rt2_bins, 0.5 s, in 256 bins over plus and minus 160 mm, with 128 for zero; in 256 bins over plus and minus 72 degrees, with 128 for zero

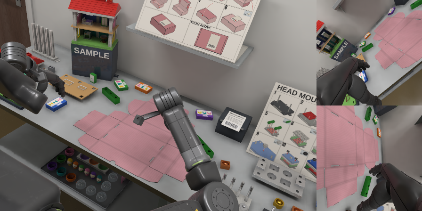R 617 -175 135, 19 -45 -87, 76 63 -16, 93, tips 15 -7 124, 21 100 125, 4 102 125, -12 102 122, -28 101 104. L 477 274 159, 0 6 -100, -99 11 1, 93, tips 15 7 124, 21 -100 125, 4 -101 125, -12 -102 122, -28 -101 104. Base. Camera -128 -418 793, 75 33 -58, 48 -87 13

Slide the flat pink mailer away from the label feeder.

0 210 126 67 129 128 128 88 128 133 128 128 124 128 128 125 128 128 123 128 129 124 130 226 88 90 148 133 93 67 128 120 128 128 133 128 128 132 128 128 133 128 128 131 130 128 128 128
